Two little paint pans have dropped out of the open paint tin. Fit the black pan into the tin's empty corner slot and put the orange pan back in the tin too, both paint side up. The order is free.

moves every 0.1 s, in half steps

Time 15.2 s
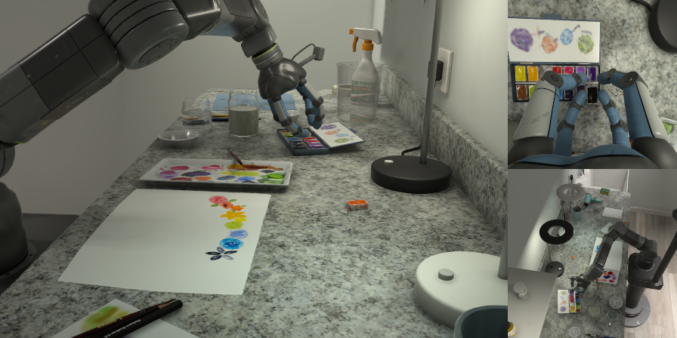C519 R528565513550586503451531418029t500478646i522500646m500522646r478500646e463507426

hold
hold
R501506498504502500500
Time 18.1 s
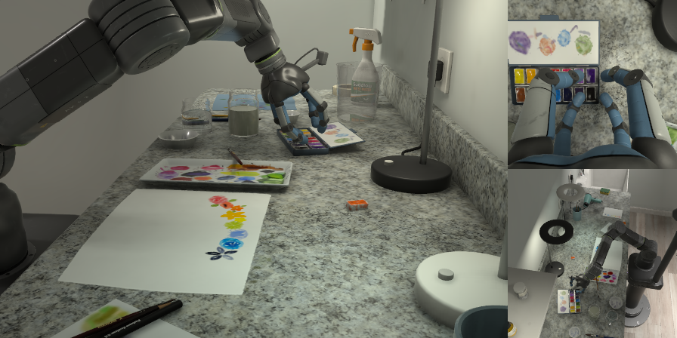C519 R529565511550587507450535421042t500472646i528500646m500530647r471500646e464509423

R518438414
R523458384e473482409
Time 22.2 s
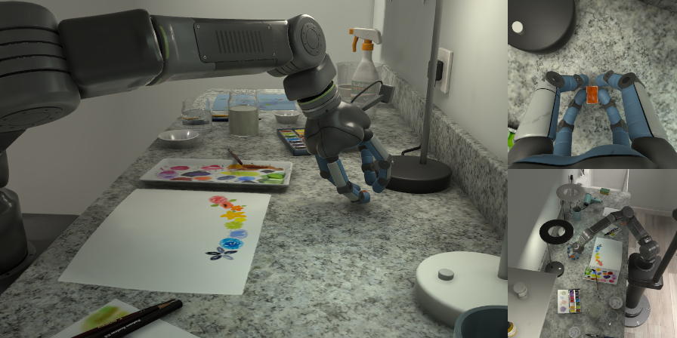C519 R544570439549587511455536418026t500480646i519500646m501521646r478499646e444516372

R500470500r498503502
Rm498501501
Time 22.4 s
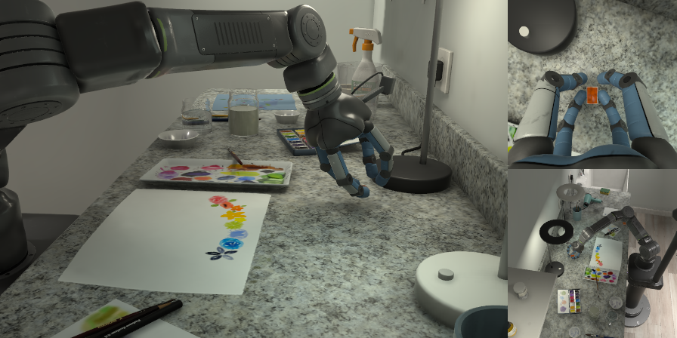C519 R544568439549587511455536418029t500478646i522500647m500523647r476500648e444515373

Ri501500500m498501500r501502500
hold
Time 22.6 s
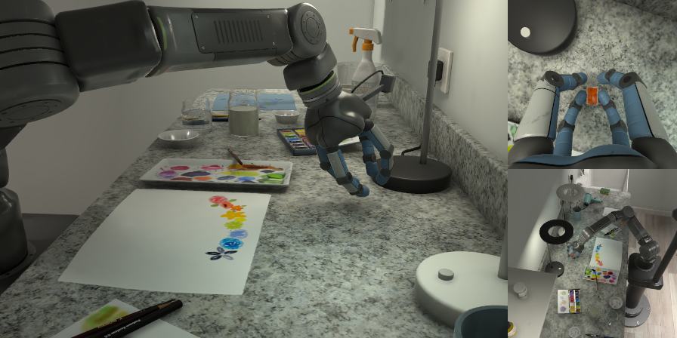C519 R544567439549587511455536418030t500478646i522500647m499524648r476501648e444515373

Rm499499499r502501499
hold
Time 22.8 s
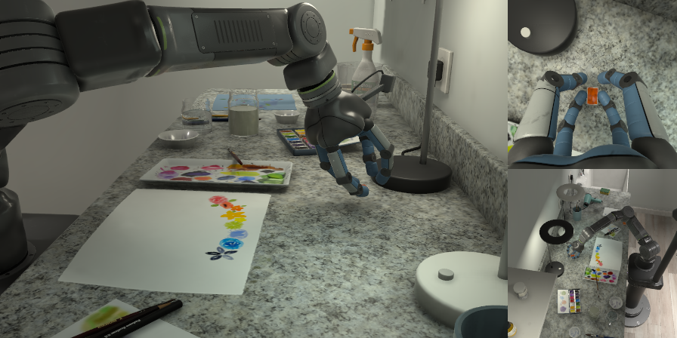C519 R544567439549587511455536418030t500478646i522500647m499524647r476501648e444515373

R500496500m500498499r502501499
R502482501m500498499r502500499
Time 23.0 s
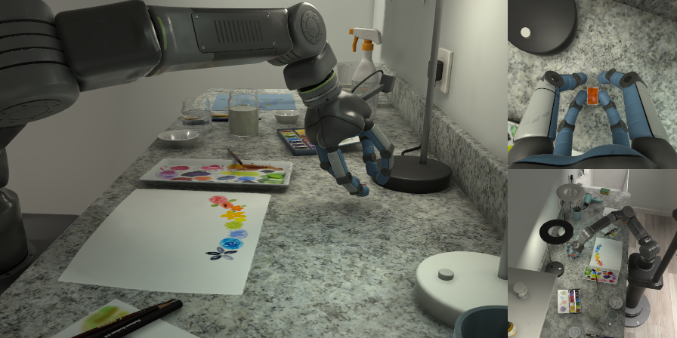C519 R544567439549587511455536418030t500478647i522500647m500524647r477501647e444514373

R501468510m500497499
R497456538r502500499e512486522
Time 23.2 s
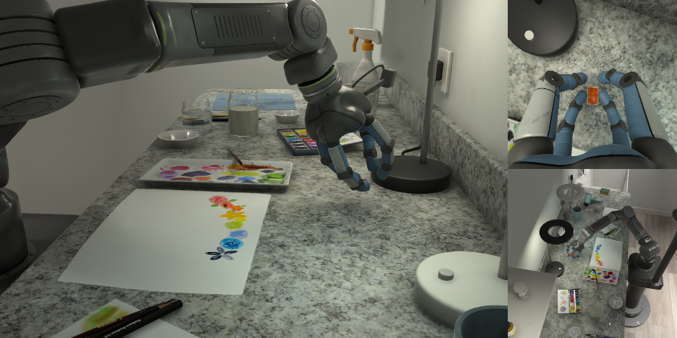C519 R544565440549587510455536418029t500478647i522500647m500523647r477500647e444514373

R492454571r502501499e524480540
R488464607e537478557
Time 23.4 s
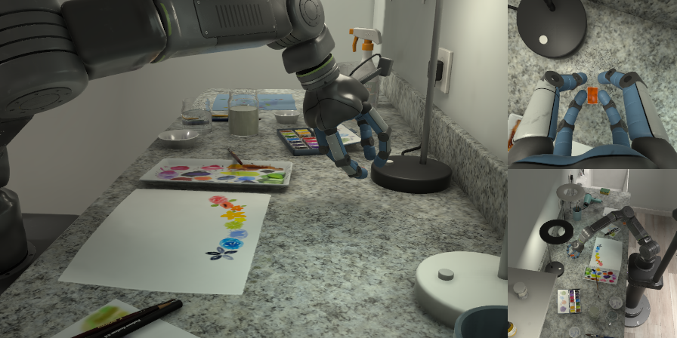C519 R543561445549587511455536418029t500478647i522500647m500523647r477500647e445513375

R487478627r502501499e544476571
R487490642e549478582
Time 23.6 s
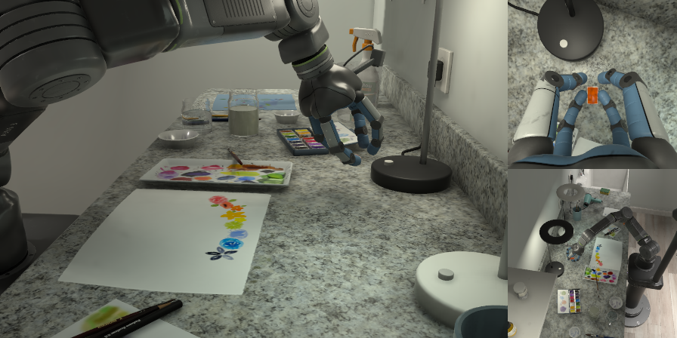C519 R542559455549587511455536418029t500478647i522500647m500523647r478500646e448511380

R487496646500502500500m499497499e551482590
R485498648e550484596
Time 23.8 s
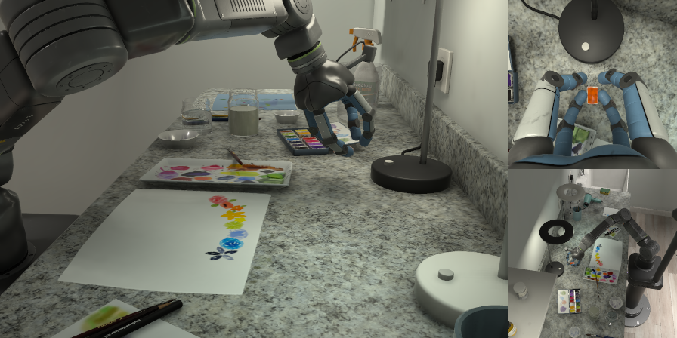C519 R541559466549587510454535418029t500478647i522500647m501523647r478500646e452509387

R484500649500504500500m498497499e548490602
R484500649
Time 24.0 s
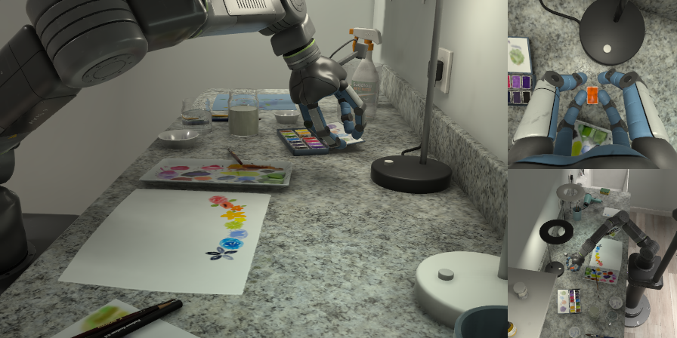C519 R540559477549587510454535419028t500478647i522500647m500522647r478500646e456508394

R483500648
R484500647500502500500
